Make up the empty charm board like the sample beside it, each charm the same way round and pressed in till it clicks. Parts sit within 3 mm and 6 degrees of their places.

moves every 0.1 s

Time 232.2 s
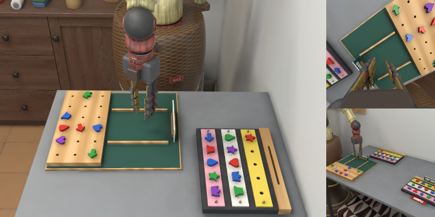C540 R487692483501600500413501550034e493550557

R443499511500498501500
R443498511500498501500
R443498511500498501500
R443499511500497501500
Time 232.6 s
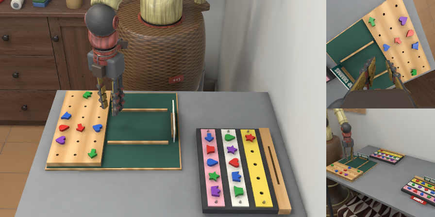C540 R460692487501600500411501546035e482551559

R443499511
R443498510500498501500
R447501510500498501500
R454507509500497501500
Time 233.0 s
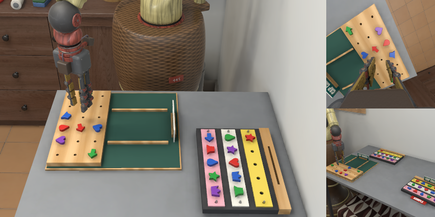C540 R437693491501600500410501543034e471553560

R466513507
R481517504
R494516502
R500508501
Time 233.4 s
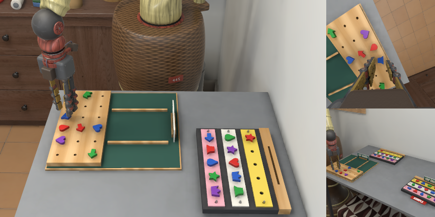C540 R427700493501600500409501542034e465557557

hold
R501498502500500501500
hold
hold
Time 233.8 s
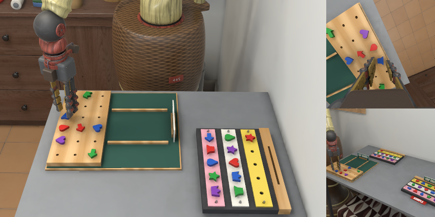C540 R427700493500600500409500542034e465558557

R500504500
R501509501
R501510501
R501507501
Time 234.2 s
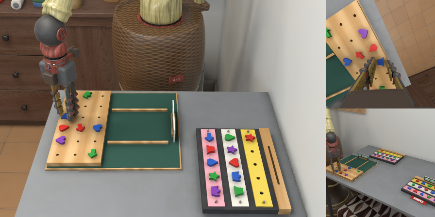C540 R427703493500600500409500542034e464560555

hold
R501500502
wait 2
R500498501500500500478
hold
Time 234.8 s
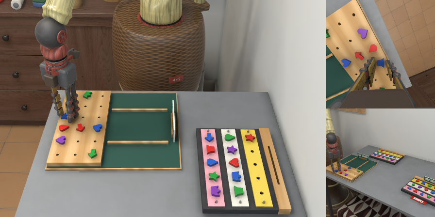C540 R427705493500600500409500542035e464560555

hold
hold
hold
hold
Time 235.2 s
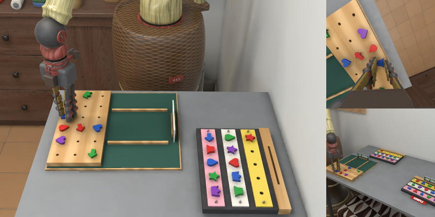C540 R427705493500600500409500542023e464560555

hold
hold
hold
hold
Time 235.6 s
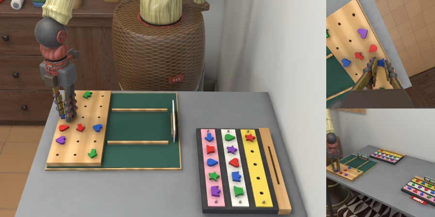C540 R427705493500600500409500542021e464560555

R501497501
R501495501
R501489501
R501479501
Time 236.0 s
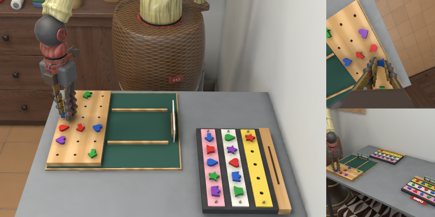C540 R427703493500600500409500542021e464559555

R508469499500498500500
R522463496500497500500
R537469492500496500500
R548482488500495500500
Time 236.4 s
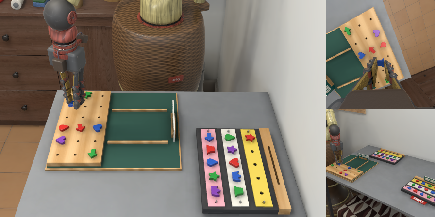C540 R438690490499600500407499537021e472552560

R553494486500495500500
R554498486500496499500
R554499487500496499500
R554499487500495499500
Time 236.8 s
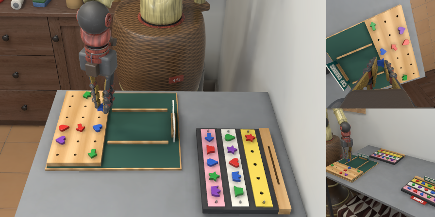C540 R460690484499600500405499531021e482551559

R555498487500495499500
R555498487499496499500
R555498486499496499500
R555499486500496499500
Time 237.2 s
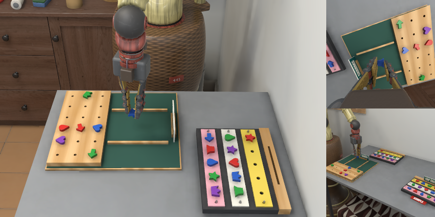C540 R480689479499600500403499526021e492551556

R555499486500495499500
R555499487500495499500
R555499487499496499500
R555498486499496499500
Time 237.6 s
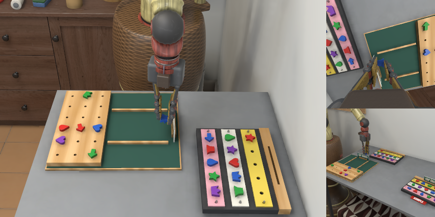C540 R506689472499600500402499519021e501552552

R554499487500495499500
R554499486500495499500
R554499487500496499500
R554499486499496499500
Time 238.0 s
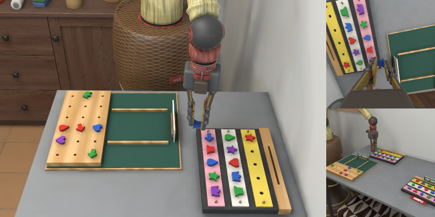C540 R529689466499600501401499513021e512556548

R554499487499495499500
R554499487500495499500
R554498486500496499500
R553500486500496499500
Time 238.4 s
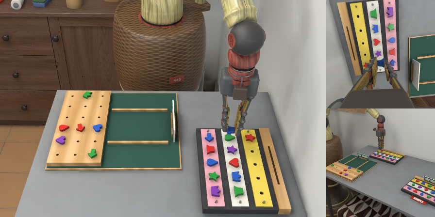C540 R552690461499600501400499506021e523561543

R547506488499496499500
R536516491499496499500
R522522495499497499500
R509522498
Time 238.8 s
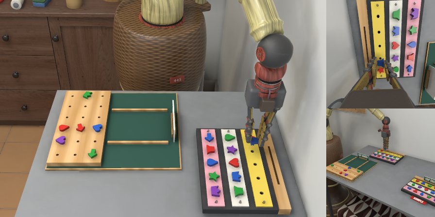C540 R567697457499600500400499501021e531569538

R501515500
hold
hold
hold
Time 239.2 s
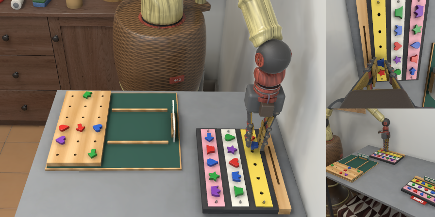C540 R567700457500600500400500501021e532571537

hold
hold
R498499500
R497499500
R497498500
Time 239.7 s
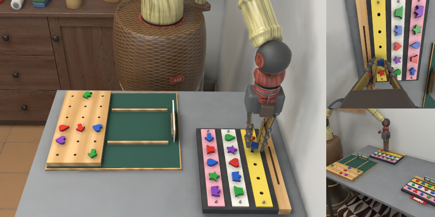C540 R566700457500600500400500501021e532571536

R497498500
hold
hold
R499500501
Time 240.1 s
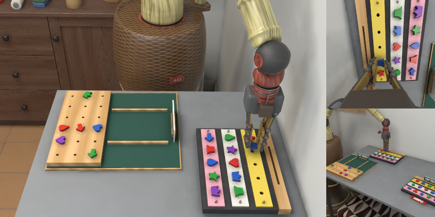C540 R566700457500600500400500501021e532571536

R499502501500499500500
R499504501
R499504500
R499504501
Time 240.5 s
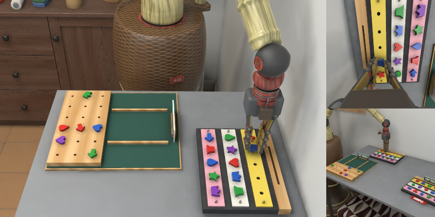C540 R566702456500600500400500500021e532572536

R498503501
R498502501
hold
hold
hold
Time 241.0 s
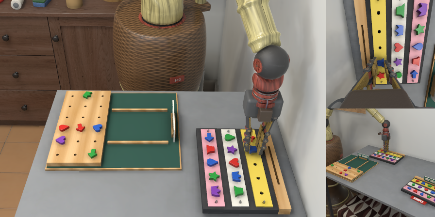C540 R566703456500600500400500500021e532573535

R499502501
R499505502
R498508502
R497511502
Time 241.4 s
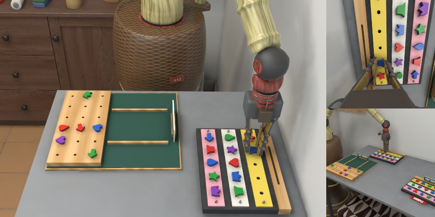C540 R566704457500600500400500500021e533573535

R497514503
R497516503
R497513503
R498508502
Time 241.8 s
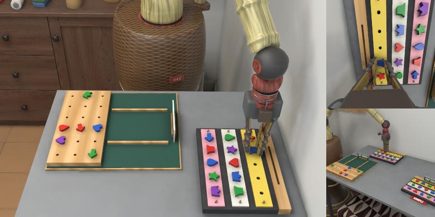C540 R566704457500600499400500500021e533574534

R498503502
R498499501
R498498501
hold
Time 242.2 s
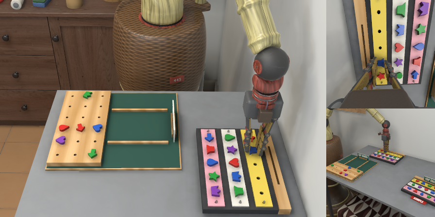C540 R566704456500600500400500500021e533574535

hold
R498498501500500500510
R498498501500500500507
hold
hold
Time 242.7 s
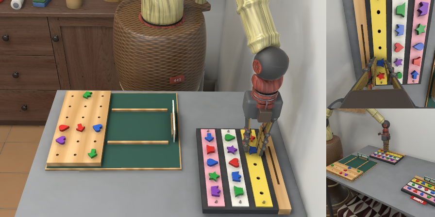C540 R566704457500600500400500500024e532573535

hold
hold
R499496501
R499491501
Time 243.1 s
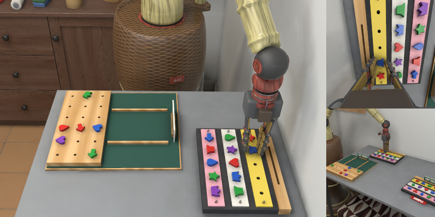C540 R566704457500600500400500500028e532573535

R498485501
R497479501500501500500
R487476507500502500500
R470476515500504500500
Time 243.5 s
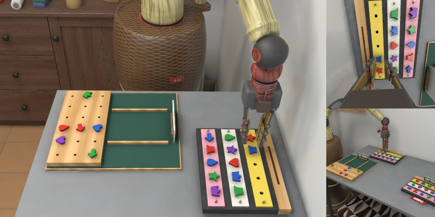C540 R563696458500600500400500502028e530568538

R455483523501504500500
R448490526501504500500
R447497527500504500500
R448499526500505500500
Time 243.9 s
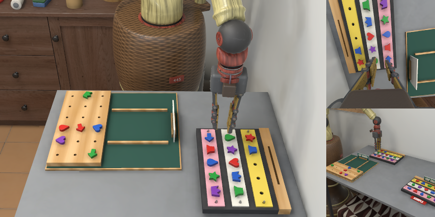C540 R542693469500600499400501508028e520559546

R448499526501505500500
R448499527501504501500
R447499528501504501500
R447498527500504501500
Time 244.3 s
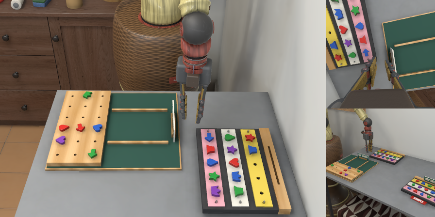C540 R520693480501600500401501515028e509552554

R447498527500505501500
R448498527500504501500
R448498527501504501500
R448499527501504501500
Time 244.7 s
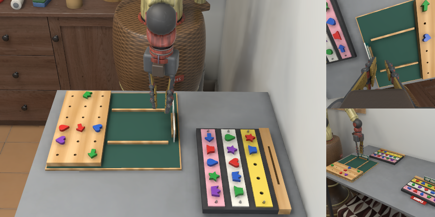C540 R501693489501600499402501520028e500548562

R448499527501505501500
R448498527500505501500
R448498527500504501500
R447499527500504501500
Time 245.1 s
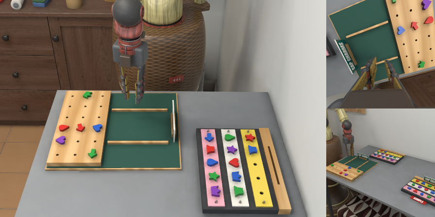C540 R476693501501600499404501527028e491546568

R447499527501504501500
R448499527501504501500
R448498527501504501500
R448498527500504501500
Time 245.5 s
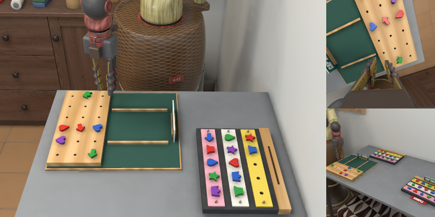C540 R457693511501600500405501533028e482545573

R452502525500504502500
R460509522501504502500
R472515515501503501500
R486519508
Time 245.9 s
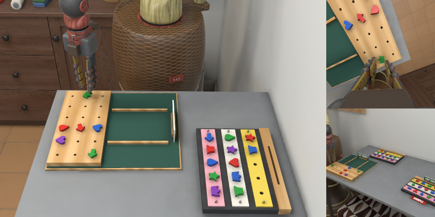C540 R439697520501600500407501538028e475546574

R495515503
hold
R501500501
hold
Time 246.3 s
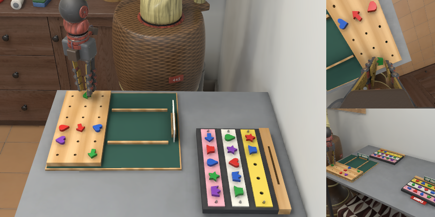C540 R439701520500600500407500538028e473548572

hold
hold
hold
R502498501
hold
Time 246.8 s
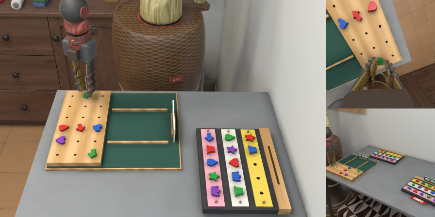C540 R439701520500600500407500538028e473549572

hold
hold
R500503501500501500500
R500508501500502500500
R501509502
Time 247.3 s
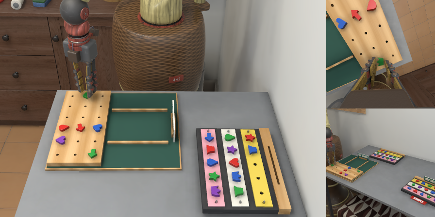C540 R439703520500600500408500539028e472549571

R501507501
hold
hold
hold
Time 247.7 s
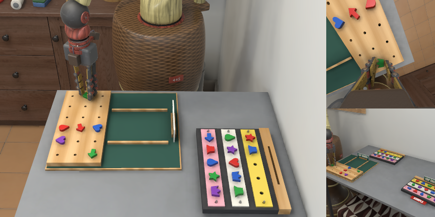C540 R439705520500600500408500539028e471551570

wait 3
R500499502500500500485
hold
hold
R501498501
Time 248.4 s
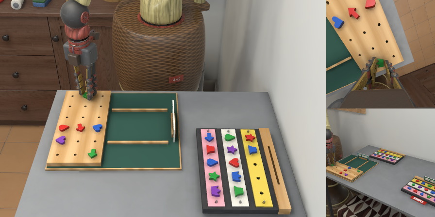C540 R439705520500600500408500539023e471551570

hold
hold
hold
hold
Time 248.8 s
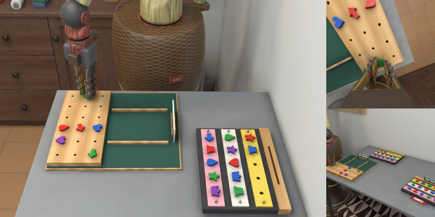C540 R439705520500600501408500539020e471551570

R500497501
R500495501499500501504
R501489501
R502479501500499500500
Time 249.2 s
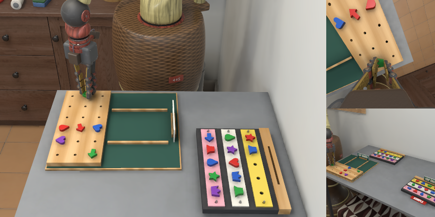C540 R439703520500600500408500539020e472550571

R508469496
R520463488500497500500
R534470481500496500500
R544483475500496499500
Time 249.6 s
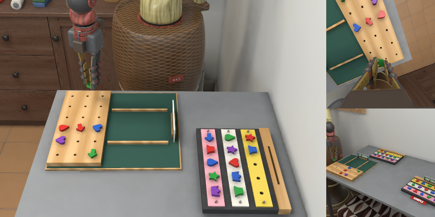C540 R444692517499600499407499536020e480544576

R549495471500496499500
R550499470500495499500
R550500471500495499500
R550499471499496499500
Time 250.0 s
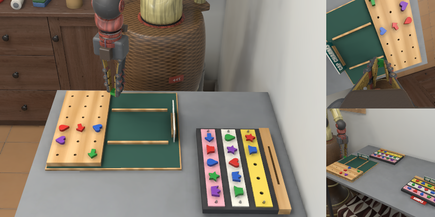C540 R467690503499600501405499530020e487544571

R550499472499496499500
R550499471499496499500
R551500471500496499500
R551500470500496499500
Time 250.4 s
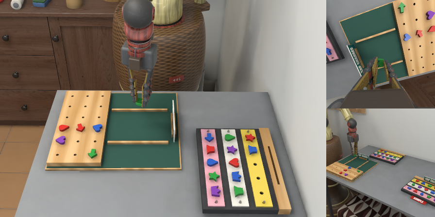C540 R488689491499600500403499525020e495547564

R550500471499496499500
R550499471499496499500
R550499472499495499500
R550499471500495499500
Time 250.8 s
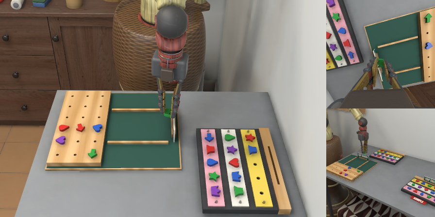C540 R508689478499600500402499518020e503551556

R549500471500496499500
R549500471499496499500
R549500471499496499500
R549498471499496499500
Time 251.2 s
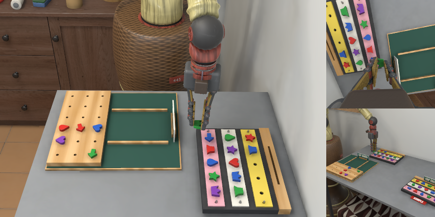C540 R529690466499600500401499513020e513557547

R549499471500496499500
R549499470499496499500
R549500471499496499500
R549500471499496499500
